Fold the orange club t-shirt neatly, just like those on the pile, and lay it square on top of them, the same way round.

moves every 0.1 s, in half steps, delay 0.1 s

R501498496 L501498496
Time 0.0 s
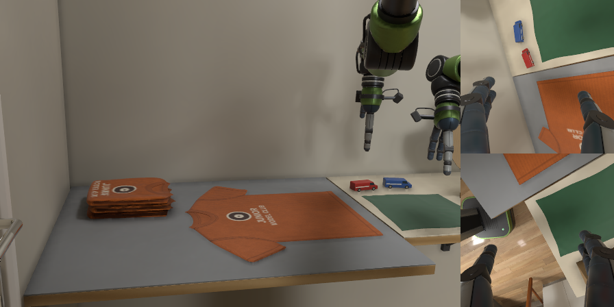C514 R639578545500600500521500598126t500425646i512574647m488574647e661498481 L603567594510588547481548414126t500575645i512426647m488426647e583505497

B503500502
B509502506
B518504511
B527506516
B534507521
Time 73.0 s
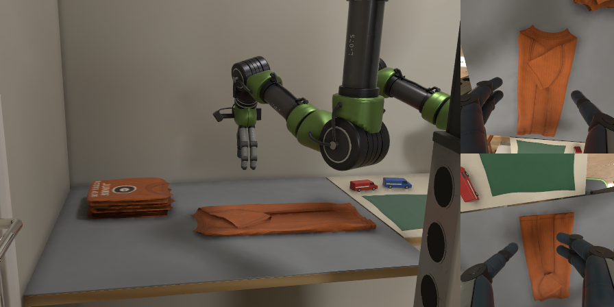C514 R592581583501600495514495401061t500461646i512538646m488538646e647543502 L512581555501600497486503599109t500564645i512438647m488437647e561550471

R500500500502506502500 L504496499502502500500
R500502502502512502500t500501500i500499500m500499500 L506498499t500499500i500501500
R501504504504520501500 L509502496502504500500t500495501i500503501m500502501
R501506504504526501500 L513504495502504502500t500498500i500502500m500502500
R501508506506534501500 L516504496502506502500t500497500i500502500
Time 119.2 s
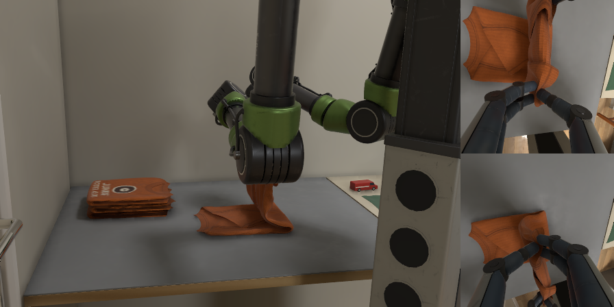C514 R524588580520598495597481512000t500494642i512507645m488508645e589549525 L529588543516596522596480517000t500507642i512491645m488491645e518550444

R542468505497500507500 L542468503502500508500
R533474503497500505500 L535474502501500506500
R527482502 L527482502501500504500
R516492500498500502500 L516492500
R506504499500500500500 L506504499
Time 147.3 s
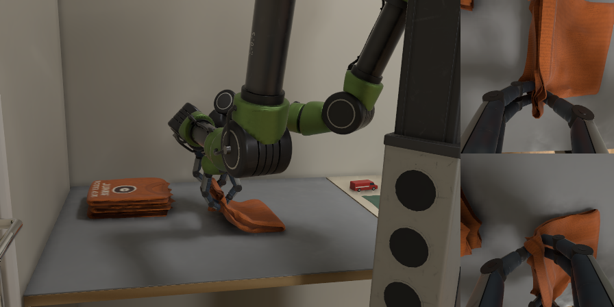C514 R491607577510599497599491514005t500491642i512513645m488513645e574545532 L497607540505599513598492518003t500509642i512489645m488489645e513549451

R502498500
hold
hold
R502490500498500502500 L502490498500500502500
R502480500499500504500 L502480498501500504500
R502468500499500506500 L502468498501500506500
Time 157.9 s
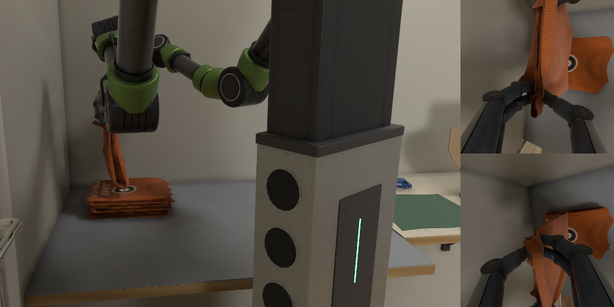C514 R412559604461592493591540513004t500491642i512512645m488513645e510532550 L418559567458590514590539520002t500508641i512489645m488489645e453537481

R464500488496498511500 L464500488499500513500
R462500486497498513500 L462500488499500513500
R462498488499500513500 L462498488497500513500
R462498486499500513500 L462498488497500513500
R462498488499500513500 L462498488497500513500
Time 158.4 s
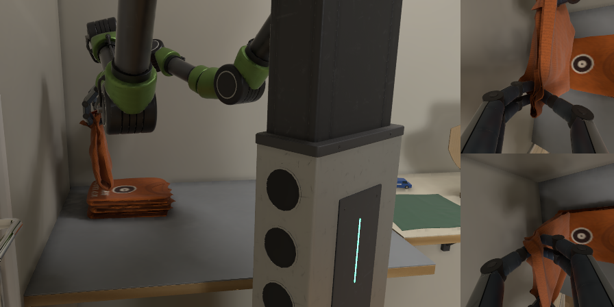C514 R405559602454588490587547514004t500491642i512512645m488513645e508531551 L411559565451586513587546519002t500508641i512489645m488489645e452537480

R462498488498500511500 L462500488498500511500
R462500488498500511500 L462500488498500511500
R460504489498500511500 L460504489496498511500
R458508487499500513500 L458510487496498511500
R460514489498500511500 L460516489496498511500
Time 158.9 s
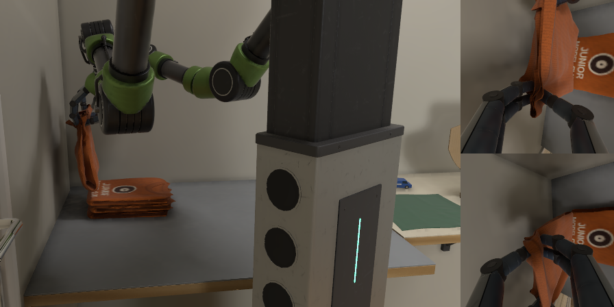C514 R395560599447584489583554513004t500491642i512512645m488512644e504529551 L402560563444582510582554518002t500508641i512489645m488489645e450537480

R467520491498500511500 L467520491
R480526494 L480526494497500505500
R491530496 L491530496
R497536497 L499538496
R502540498 L502542498
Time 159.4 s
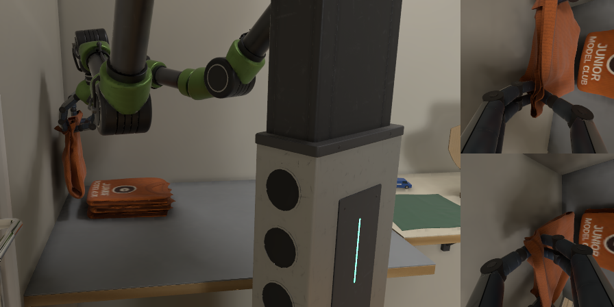C514 R389565598442581488580559513004t500491642i512512645m488512644e502527551 L396565562440580508580558517002t500508641i512489645m488489645e450538479

R502540498 L503540497
R506534499 L506536499
R516528500 L516528500
R527522502 L530522504
R538518504 L540518505
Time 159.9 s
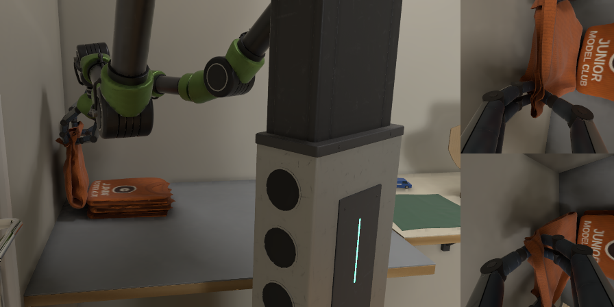C514 R390573598442581488580559513004t500491642i512512645m488512644e503528551 L397573562440580508580558517002t500508641i512489645m488489645e452539477

R545514506 L545514506
R545516506 L542514505
R543516507 L540516505
R540518505 L538518506
R538516506 L538518506500498500500
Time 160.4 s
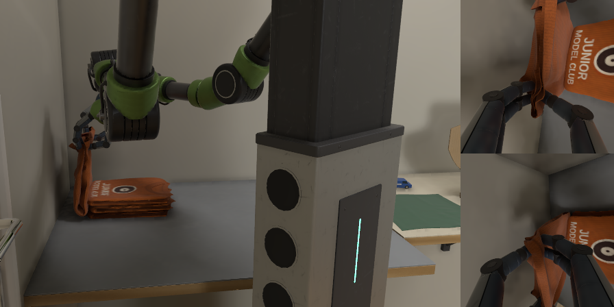C514 R398577600442581488580559513004t500491642i512512645m488512644e508531550 L405577563440580508579558517002t500508641i512489645m488489645e454540476

R538516506 L538516506
R538516506 L538516506
R538516506 L538516506
R538518504 L538518506498500498500
R536520504 L538520506
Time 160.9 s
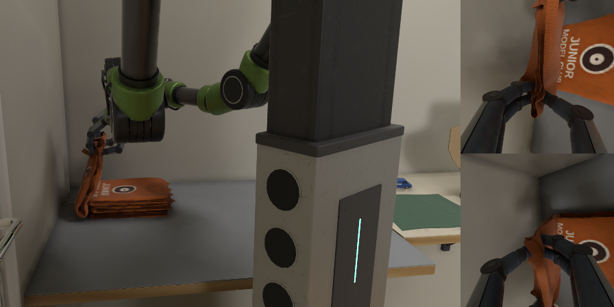C514 R407581602442581488580559513004t500491642i512512645m488512644e514535549 L414581565440580508579558518002t500508641i512489645m488489645e458541476

R536520506 L536522504498498498500
R536522504 L534522505
R534522505 L534522505
R531520503 L531520503
R528520504 L527518502500500500500
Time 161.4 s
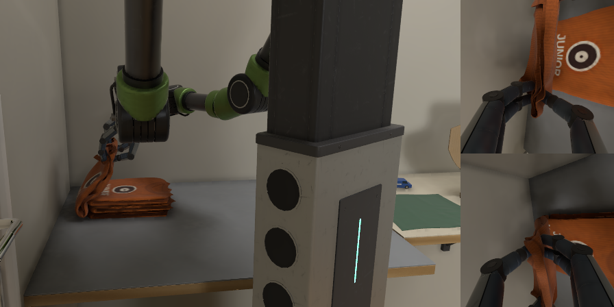C514 R414586603442581488580559513004t500491642i512512645m488512644e518537548 L421586567440580506579558518002t500508641i512489645m488489645e460541476

R523516501 L523516501
R516512500 L516512500
R510506500 L510508500
hold
hold
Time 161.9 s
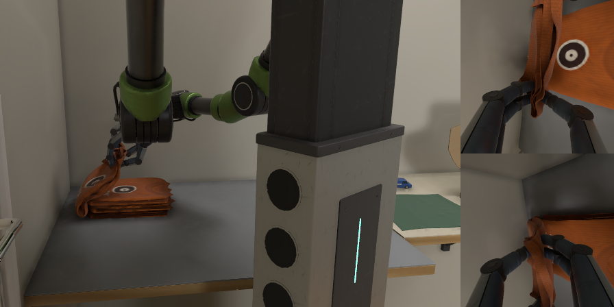C514 R418589604442581488580559513004t500491642i512512645m488512644e519538547 L425589567440580506579558518002t500508641i512489645m488489645e461541476

hold
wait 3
R504500499 L503500497498500500500
R508502498 L508502498
R512506499 L512506499
R516508500500498500500 L516508500
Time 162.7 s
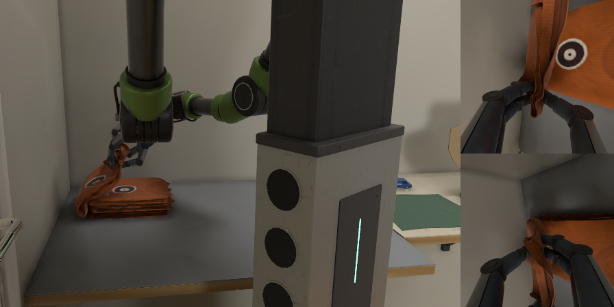C514 R419590604442581488580559513004t500491642i512512645m488512644e520538547 L426590567440580505579558517002t500508641i512489645m488489645e462541476

R519512502 L519510502
R521514501 L521514503498500500500
R523516501 L523514503
R523516503502500500500 L523516503
R523516503 L523516503
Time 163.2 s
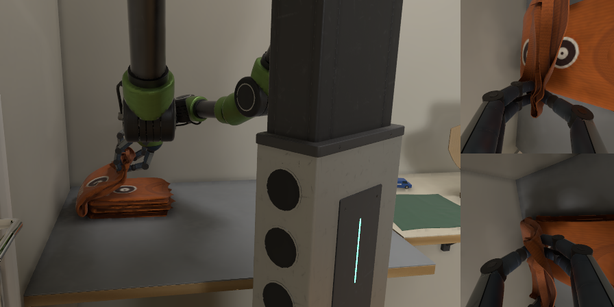C514 R423593605442581488580559513004t500491642i512512645m488512644e521538547 L430593568440580504579559517002t500508641i512489645m488489645e463540477

R523516501 L523516503500500498500
R521516501 L523516501
R521516501500498500500 L523516501
R521516503 L523518501498500500500
R521518503 L521518503
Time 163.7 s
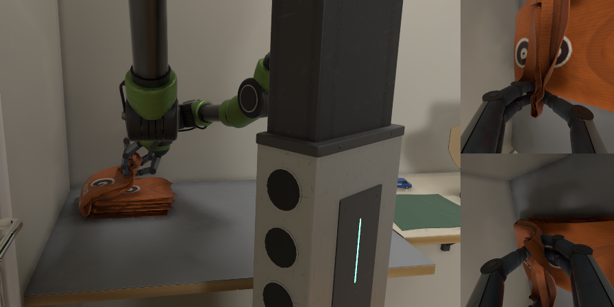C514 R427597606443581488580559514004t500491642i512512645m488512644e523539547 L434596569441580504580558516002t500508641i512489645m488489645e464540478

R521518503 L521518503
R521518501 L521520501500498498500
R521518501 L521520501
R521518501 L521518501
R521518501 L521518501498500500500
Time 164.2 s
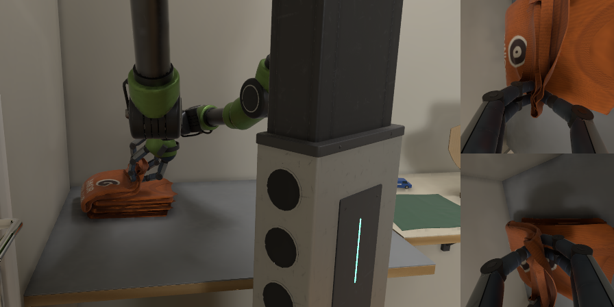C514 R432601607443581487580559514004t500491642i512512645m488512644e524539548 L439601570441580502580558516002t500508641i512489645m488489645e466539479

R519518502 L521518501
R521518501 L521518501500500500500
R521518503 L521518501
R519516502 L519516502
R517514502 L516516500
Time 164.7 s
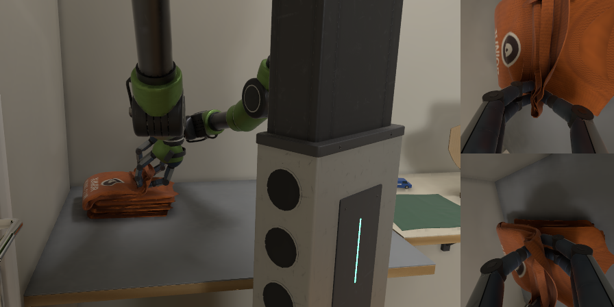C514 R436606608443581488580559514004t500491642i512512645m488512644e526539549 L444605571440580502579559516002t500508641i512489645m488489645e467538481

R513510501 L514512499
R510508500 L510510500
hold
hold
L502500498
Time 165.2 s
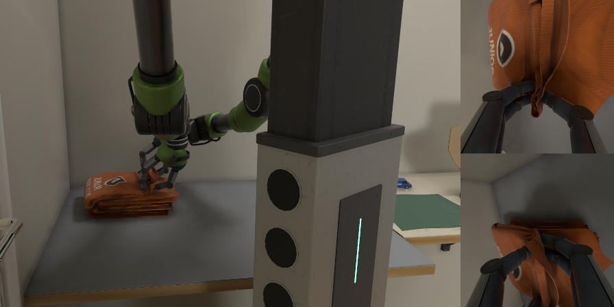C514 R438608608443581488580559514004t500491642i512512645m488512645e526539549 L446607572440580502579559516002t500508641i512489645m488488645e468538482

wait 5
R504498499 L502500498
R506500499 L503500497
R508500500 L508502498
R511500502 L510502500
R513500503 L513502501
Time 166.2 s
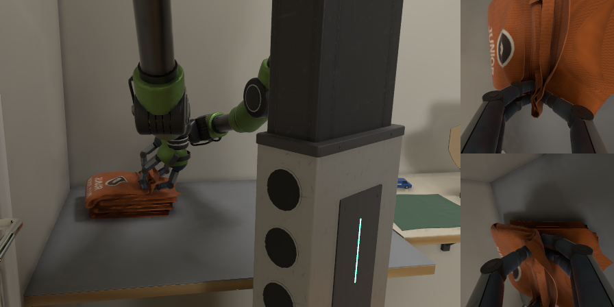C514 R439608608443581488580559514004t500491642i512512645m488512645e527539549 L446607572440580502579559516002t500508641i512489645m488488645e468538482

R515500503 L515502503
R517500502 L517502502
R517500502 L517502502
R517502502 L515502503
R515502503 L513502501
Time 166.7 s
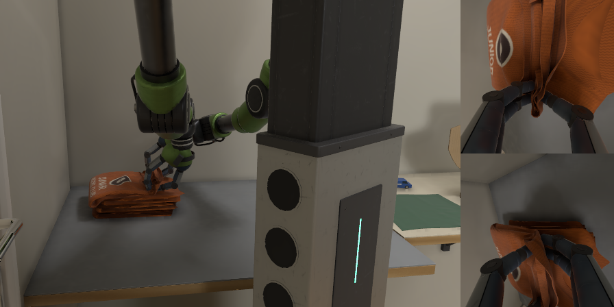C514 R442608609443581487580559514004t500491642i512512645m488512645e528540549 L449608573440580502579559516002t500508641i512489645m488488645e469537483

R511500502 L510502500
R508500500i500485493 L508502500
L506502499m500517493
hold
hold
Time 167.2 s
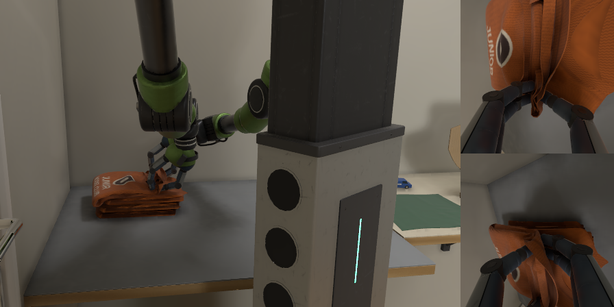C514 R444608610443581488580559514004t500491642i512512645m488512645e529540549 L451608573440580502579559516003t500508641i512489645m488488645e470537484

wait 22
R500502498 L499504496
R499504496 L499506496
R497506497 L497508497
hold
R495504495 L495506495
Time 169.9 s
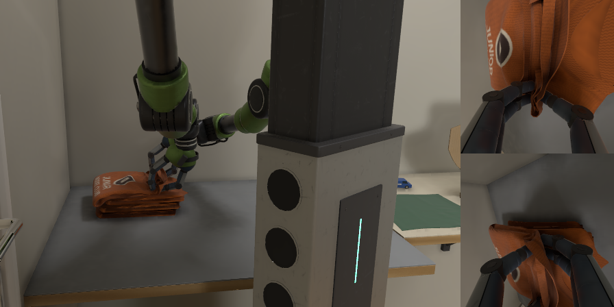C514 R444609610443581488580559514004t500491642i512512645m488512645e529540550 L452608573440580502579559516003t500508641i512489645m488488645e470536485

R493504495 L492504494
R493504495 L490504494
R490502494 L488504492
R488502492 L488504492
R488502492 L486504491
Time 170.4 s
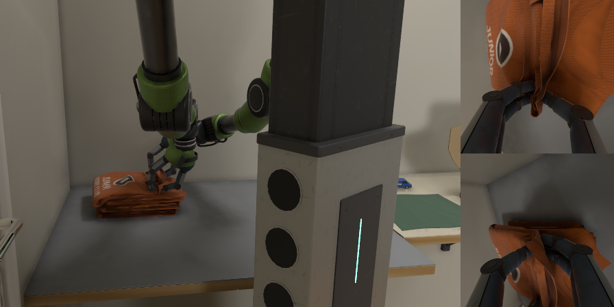C514 R444609610443581488580559514004t500491642i512512645m488512645e528539550 L451608573440580502579559516002t500508641i512489645m488488645e470537484

R486502493 L484506491
R486502491 L484506491
R484502491 L481504490
R481502490 L481504490
R481502490 L479504488
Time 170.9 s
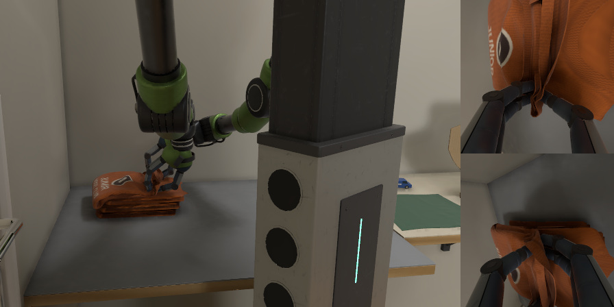C514 R441609609443581488580559514004t500491642i512512645m488512645e527539550 L448609572440580502580558516002t500508641i512489645m488488645e469537483

R481502490 L481504490
R484502491 L481504490
R486502493 L484504491
R488502492 L486504491
R490502494
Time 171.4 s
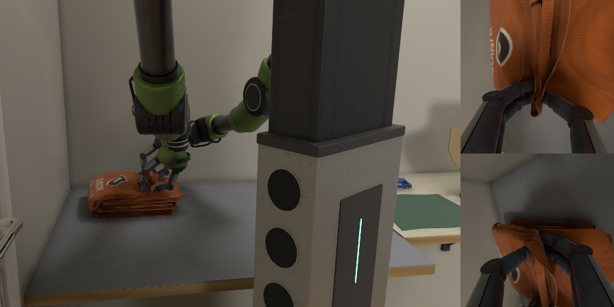C514 R438609608443581488580559514004t500491642i512512645m488512645e526539550 L445609571441580502580558516002t500508641i512489645m488488645e468538482

hold
hold
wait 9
R495498495 L495500495
R495494495 L492496494
R493486495 L490488494
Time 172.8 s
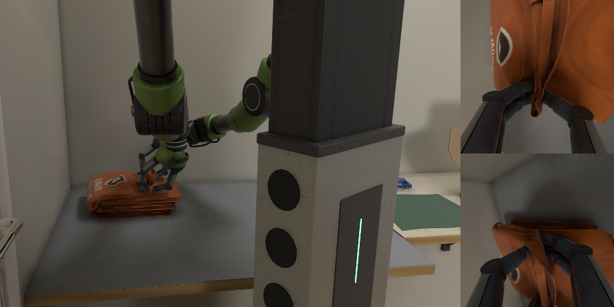C514 R437609608443581488580559514004t500491642i512512645m488512645e526539550 L445608571440580502579559516002t500508641i512489645m488489645e467538482

R490480494 L488482494
R488474494 L488476494
R487470495 L487472495
R487466497 L487468495
R487466497 L487468497
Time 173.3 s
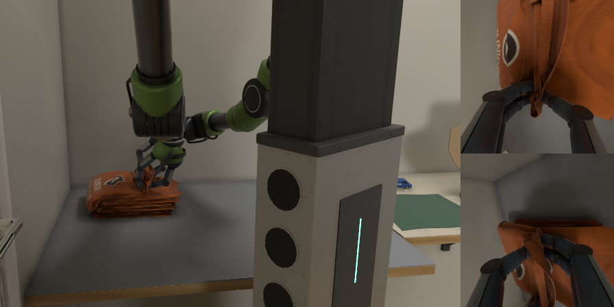C514 R435604607443581488580558514004t500491642i512512645m488512645e526540548 L442604571441580502580558516002t500508641i512489645m488489645e467539480

R489466496 L487468497
R487468497 L485468497
R485468497 L485468497
R483468498 L483468498
R483468498502500500500 L483468498500500498500
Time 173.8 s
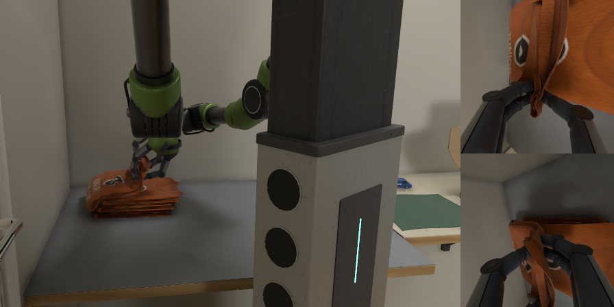C514 R433598607443581488580559514004t500491642i512512645m488512645e525540547 L439598571441580502580558516002t500508641i512489645m488489645e466539480

R483468498502500498500 L481468498
R483468498 L481468498
R484466500502500498500 L484468500502500498500
R488468501501500496500 L487468499501500496500
R490466500 L490468500
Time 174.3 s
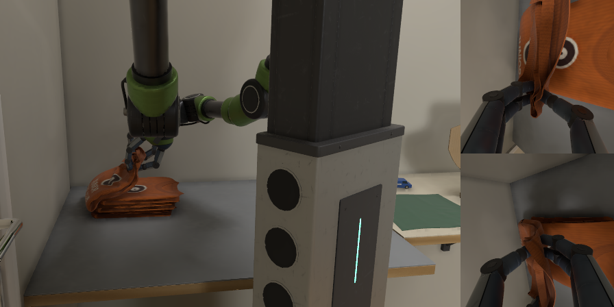C514 R429591607444582488581557515004t500491642i512512645m488512645e524539547 L436591571442581502581557516002t500508641i512489645m488489645e464539481

R494466499501500496500 L492468500501500496500
R496466501 L494468501
R498468500501500496500 L496468501501500496500
R498470502501500496500 L496470501
R498474500 L498476500501498496500
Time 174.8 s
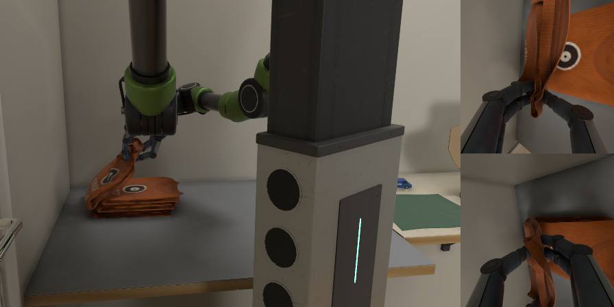C514 R428585608446584489582555515004t500491642i512512645m488512645e523539547 L434585571444583503582555516002t500508641i512489645m488489645e463538482

R498480500502500498500 L498482500
L500488500
hold
R502496498
hold
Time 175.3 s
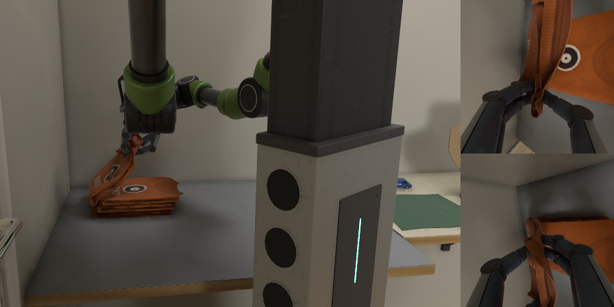C514 R427582609448585489583553515004t500491642i512512645m488512645e523539548 L434582572446584503583553517002t500508641i512489645m488489645e462537483

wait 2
R502496498 L502496498
R502494498 L502494498
R503490497 L503490497
R503488497498500502500 L505488497498500502500
R503486497 L507486496
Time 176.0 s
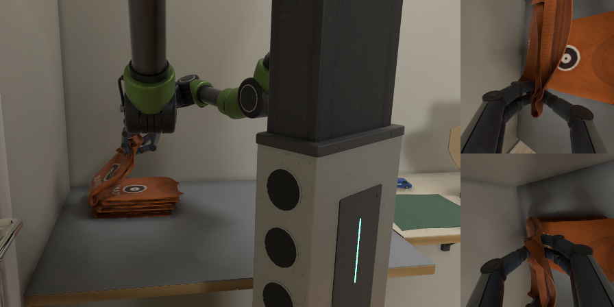C514 R428581609448584489583554515004t500491642i512512645m488512645e523539547 L434581572446584502583553517002t500508641i512489645m488489645e463537483

R505484497499500504500 L510484498499500504500
R505484497 L510484498
R503484497 L508486498
R503488497500500502500 L505488497500500502500
R502490498 L503490497
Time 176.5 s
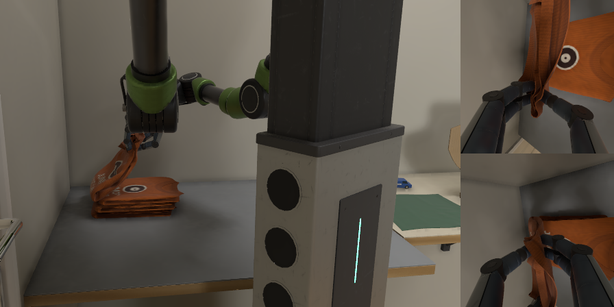C514 R429578609446583489582555515004t500491642i512512645m488512645e524539547 L436578572444583502582555517002t500508641i512489645m488489645e464537483

hold
hold
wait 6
R505500497 L503500497
R509504496500500502500 L508504498500500502500
R514508497500498502500 L514508499
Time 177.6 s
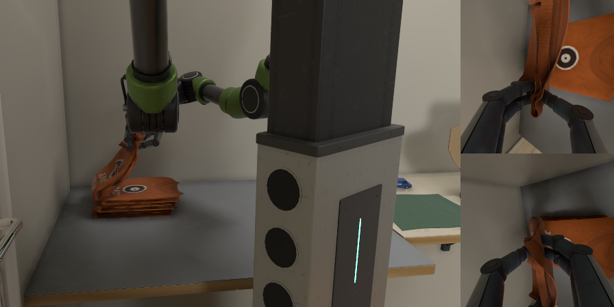C514 R429577609446583489582556515004t500491642i512512645m488512645e524540547 L436577572444583502582555517002t500508641i512489645m488489645e464537483

R516512498500498502500 L518510498
R520514499500498502500 L522514499500500502500
R523518501 L524516499
R523520501500498502500 L527518500
R522520499501498504500 L525520501500500502500
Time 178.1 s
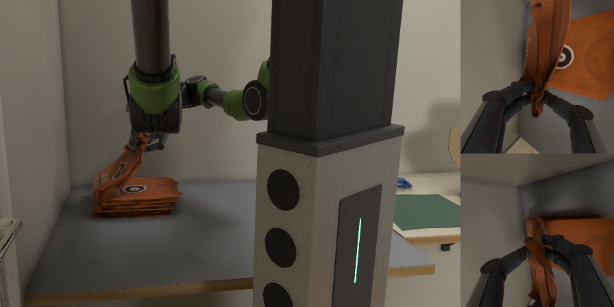C514 R432580609445582488581557516004t500491642i512512645m488512645e526540546 L440580572442582502581557517002t500508641i512489645m488489645e466537483

R522522499 L525522501
R523522501 L523522501500500502500
R523522501 L522522499500500502500
R522522499500502502500 L522522499
R520524499 L522524499
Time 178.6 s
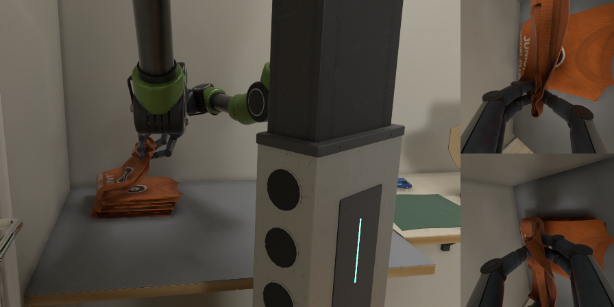C514 R437585610443581488580558517004t500491642i512512645m488512645e528541546 L445585573441581502580558517002t500508641i512489645m488489645e468538483

R520524499 L520526499
R519524502500500500500 L518526500
R518524500 L518524500500500500500
R516526500 L518526500
R516526500 L516526500
